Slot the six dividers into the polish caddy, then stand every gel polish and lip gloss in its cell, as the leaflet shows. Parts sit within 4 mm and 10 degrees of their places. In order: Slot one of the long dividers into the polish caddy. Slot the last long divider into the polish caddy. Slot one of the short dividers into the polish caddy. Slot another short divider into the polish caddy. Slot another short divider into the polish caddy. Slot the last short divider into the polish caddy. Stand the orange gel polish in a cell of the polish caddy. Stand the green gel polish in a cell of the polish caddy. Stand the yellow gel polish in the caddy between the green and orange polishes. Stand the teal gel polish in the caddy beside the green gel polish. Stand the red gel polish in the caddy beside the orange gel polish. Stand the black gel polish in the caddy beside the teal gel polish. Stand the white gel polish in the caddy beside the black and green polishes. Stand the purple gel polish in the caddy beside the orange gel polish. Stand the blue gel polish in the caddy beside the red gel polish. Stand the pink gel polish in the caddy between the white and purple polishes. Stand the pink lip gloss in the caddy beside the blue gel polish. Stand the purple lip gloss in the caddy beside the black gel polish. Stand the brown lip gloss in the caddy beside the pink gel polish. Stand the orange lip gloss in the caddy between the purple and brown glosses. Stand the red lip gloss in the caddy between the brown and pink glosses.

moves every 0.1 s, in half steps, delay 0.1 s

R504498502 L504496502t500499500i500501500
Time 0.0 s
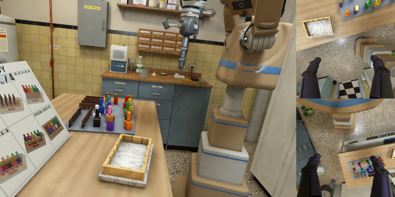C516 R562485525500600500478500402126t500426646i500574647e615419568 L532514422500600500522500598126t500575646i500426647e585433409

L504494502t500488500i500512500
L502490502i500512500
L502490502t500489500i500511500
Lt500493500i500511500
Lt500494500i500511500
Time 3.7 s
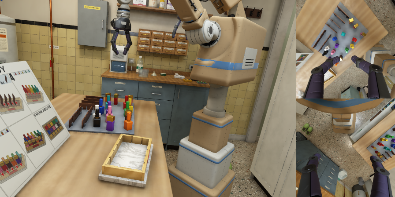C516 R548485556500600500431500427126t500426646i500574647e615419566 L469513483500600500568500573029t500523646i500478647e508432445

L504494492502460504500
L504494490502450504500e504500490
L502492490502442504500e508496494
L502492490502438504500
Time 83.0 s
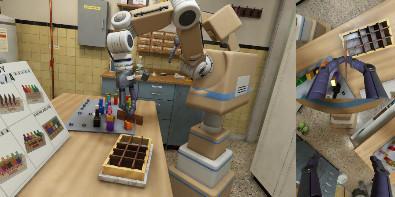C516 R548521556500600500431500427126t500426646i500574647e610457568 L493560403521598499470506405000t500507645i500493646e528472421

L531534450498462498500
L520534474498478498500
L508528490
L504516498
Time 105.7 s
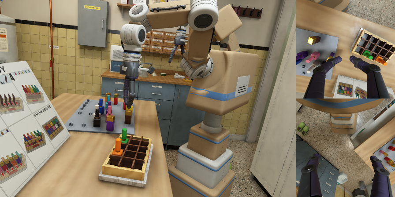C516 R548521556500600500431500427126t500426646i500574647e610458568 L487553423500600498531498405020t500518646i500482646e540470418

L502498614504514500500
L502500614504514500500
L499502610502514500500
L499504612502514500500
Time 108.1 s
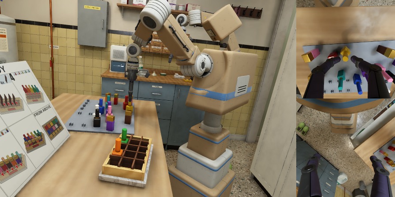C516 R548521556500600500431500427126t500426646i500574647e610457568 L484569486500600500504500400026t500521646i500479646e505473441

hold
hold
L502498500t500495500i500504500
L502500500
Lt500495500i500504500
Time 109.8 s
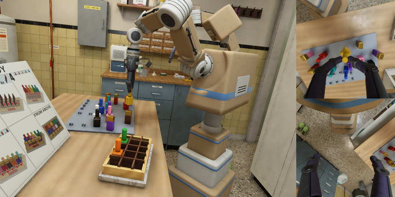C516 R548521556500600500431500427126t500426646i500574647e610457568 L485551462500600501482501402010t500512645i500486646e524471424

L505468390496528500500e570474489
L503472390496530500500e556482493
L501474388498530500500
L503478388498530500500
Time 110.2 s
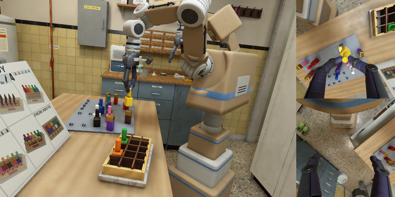C516 R548521556500600500431500427126t500426646i500574647e610458568 L485546440501600501462502408010t500512645i500486646e537468421

L503480388496528502500
L503482390496528502500
L504482386496530500500
L505486388496530500500
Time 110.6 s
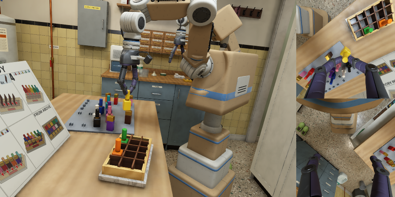C516 R548521556500600500431500427126t500426646i500574647e610457568 L486543417500600501444501417010t500512645i500486646e541466422

L502490386496530500500
L503494388496530502500
L503502388496530502500
L503520400496526500500
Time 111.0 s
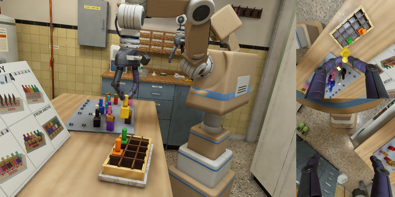C516 R548521556500600500431500427126t500426646i500574647e610457568 L486543395500600502428501431010t500512645i500486646e536466423

L503536414496522500500
L503550448496514500500
L504556478
L504548496
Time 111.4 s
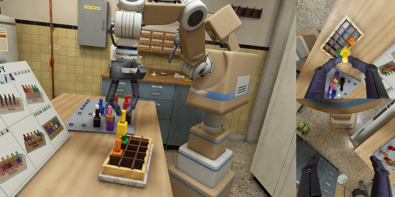C516 R548521556500600500431500427126t500426646i500574647e610457568 L486552383501600501421501438010t500512645i500486646e531473419

L502532500
L502514500
L504504500
hold
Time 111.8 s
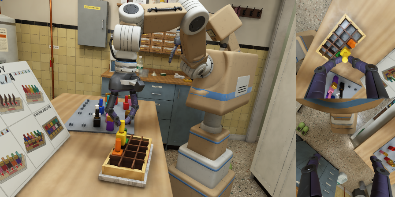C516 R548521556500600500431500427126t500426646i500574647e610457568 L486557383501600500421500439010t500512645i500486646e532475416

hold
hold
L502498500500504500500
L502502500500506498500
L502506502
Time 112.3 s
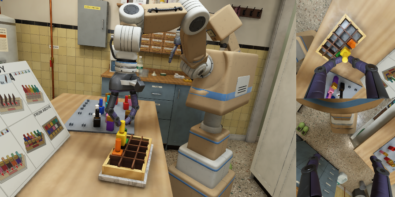C516 R548521556500600500431500427126t500426646i500574647e610457568 L486558383501600500420500440010t500512645i500486646e532475417

L502508502502502500500
L502508502
L504508500
L506508500
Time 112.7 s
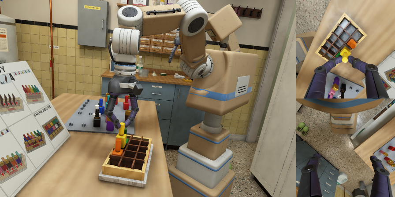C516 R548521556500600500431500427126t500426646i500574647e610457568 L486560383501600501419501441010t500512645i500486646e531476416

L506508500
L504508500
L502508500
L502508500
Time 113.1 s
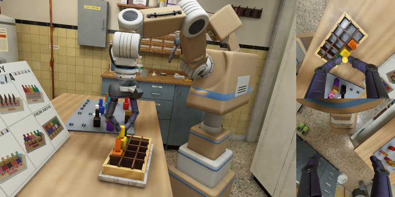C516 R548521556500600500431500427126t500426646i500574647e610457568 L486562383501600501419501441010t500512645i500486646e532477415

L502508502
L504508502
L504508500
L504508500
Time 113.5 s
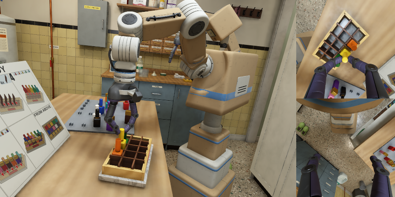C516 R548521556500600500431500427126t500426646i500574647e610457568 L486565383501600501419501441010t500512645i500486646e532478414

L502510502
L502510502
L504508500
L504506500
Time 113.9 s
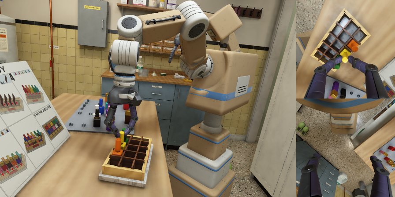C516 R548521556500600500431500427126t500426646i500574647e610457568 L486567383501600501419501441010t500512645i500486646e532480413

hold
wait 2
Lt500492497i500513495
L502496500t500499500i500501500
L502494500t500502500i500498500
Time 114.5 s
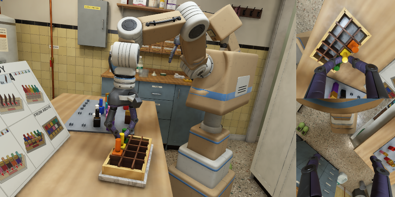C516 R548521556500600500431500427126t500426646i500574647e610458568 L486568383501600501419501441011t500513646i500485646e532480413

L504488500t500503500i500498500
L504468504
L500450512500502500500
L493440538498508500500t500501500e500474520
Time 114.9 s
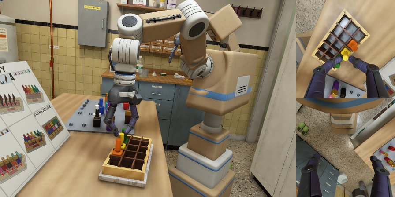C516 R548521556500600500431500427126t500426646i500574647e610458568 L486564384501600500419501441016t500516646i500483646e532479414

L485446568500514500500t500502500
L479458592500520500500i500499500
L477472604502522500500t500502500
L475480610502524500500
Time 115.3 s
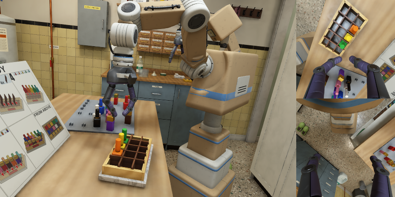C516 R548521556500600500431500427126t500426646i500574647e610458568 L481554401501600499412501452018t500518646i500483646e533471419

L473486612502524500500
L473492612502524500500
L473494612502524500500
L473496612502524502500
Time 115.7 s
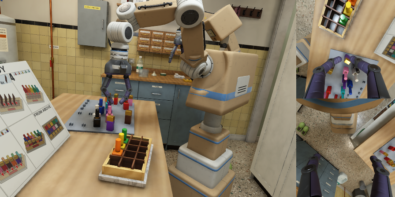C516 R548521556500600500431500427126t500426646i500574647e610458568 L475552423501600499405501468019t500519646i500482646e529469423

L473498612502524502500
L475500610502524500500
L475502612502524500500
L473504612504524500500
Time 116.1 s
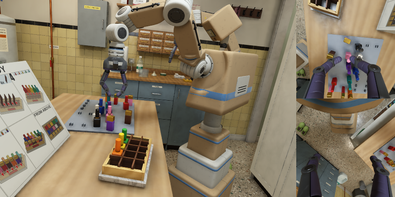C516 R548521556500600500431500427126t500426646i500574647e610458568 L469553446501600498401500484019t500519646i500482646e520468430

L473506610504524500500
L473506610502524502500e441512553
L473508610502524502500
L475510606504522502500
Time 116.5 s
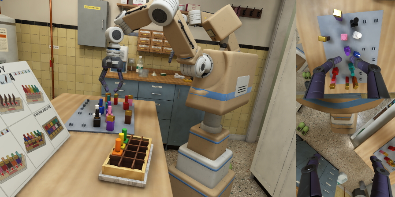C516 R548521556500600500431500427126t500426646i500574647e610457568 L462555469500600499400500501019t500519646i500482646e509469442

L475512602502522500500e451514569
L479514592502520502500e453522563
L483518576502516502500e461526549
L489520548504510502500e472524530
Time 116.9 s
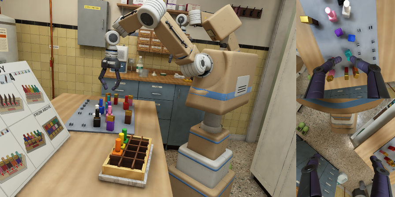C516 R548521556500600500431500427126t500426646i500574647e610457568 L457558488500600499401500515019t500519646i500482646e500472455

L494518524e482518514
L500512510502502500500
hold
hold
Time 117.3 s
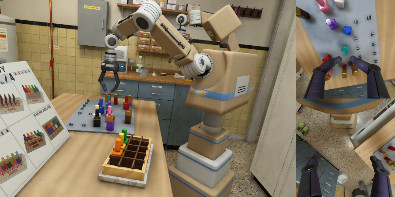C516 R548521556500600500431500427126t500426646i500574647e610458567 L456561491500600500402500517019t500519646i500482646e498474457

hold
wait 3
L502496498
hold
hold
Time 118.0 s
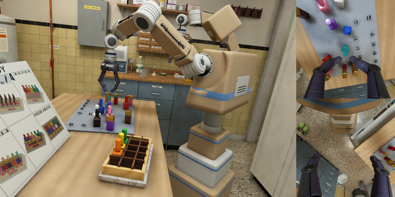C516 R548521556500600500431500427126t500426646i500574647e610458567 L456561491500600500402500517019t500519646i500482646e498474457

hold
L506510500500502502500t500503500i500497500
L506522500
L506528498500504500500
L504526500
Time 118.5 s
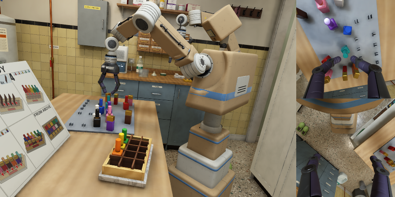C516 R548521556500600500431500427126t500426646i500574647e610458567 L456565491500600500402500519025t500521646i500480646e497476456

L504522500
L504516500
L504506500500500502500
hold
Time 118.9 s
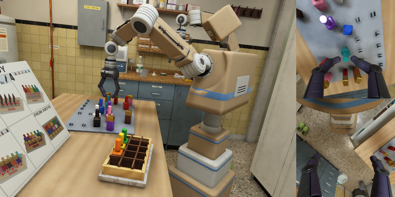C516 R548521556500600500431500427126t500426646i500574647e610458568 L456570491500600500402500519025t500522646i500479646e495477456

hold
L502498500t500496500i500504500
hold
L502500500t500496500
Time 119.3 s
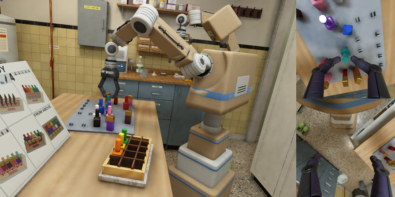C516 R548521556500600500431500427126t500426646i500574647e610458568 L456570491499600500402500519022t500520646i500481646e495477456

Lt500496500i500504500
Lt500496500i500504500
L504492500t500496500i500504500
L504478500t500498500i500501500
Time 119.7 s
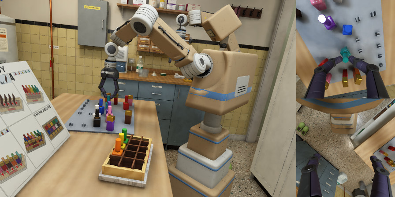C516 R548521556500600500431500427126t500426646i500574647e610458567 L456570491500600500402500519014t500515646i500485646e495478456

L504460498t500495498i500508497
L506436490500502500500t500489495i500517492
L512420478t500485493i500524489
L519420454500506500500i500522489
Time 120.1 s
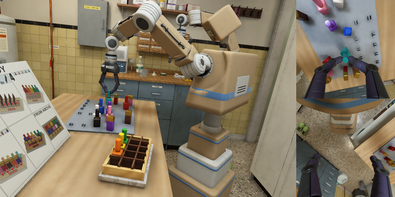C516 R548521556500600500431500427126t500426646i500574647e610458568 L457561489500600500402500520010t500514645i500486646e498474455

L529432428498510500500t500485494i500522490
L535450410498514500500t500485493
L537462400498514498500
L539472397498516498500
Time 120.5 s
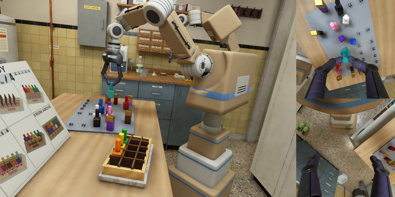C516 R548521556500600500431500427126t500426646i500574647e610458567 L463548472499600500404499528010t500513645i500487646e510468441

L541478395498516498500e557490443
L541484395498516500500e559490449
L541488393498516500500
L539492393498516500500
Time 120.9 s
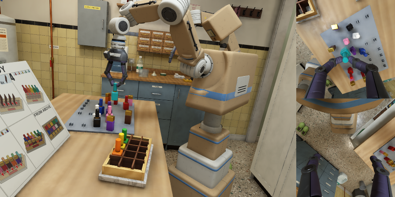C516 R548521556500600500431500427126t500426646i500574647e610457568 L471545451499600501408499539010t500513645i500487646e523467429

L541496393498514498500
L539500395498514500500
L541502393496516500500
L539506393496516500500
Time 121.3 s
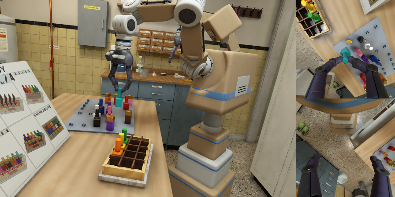C516 R548521556500600500431500427126t500426646i500574647e610457568 L479545429499600501413499549010t500513645i500487646e534468422

L539510393498516500500
L537516400498514500500
L535522406498514500500
L529530428496510500500
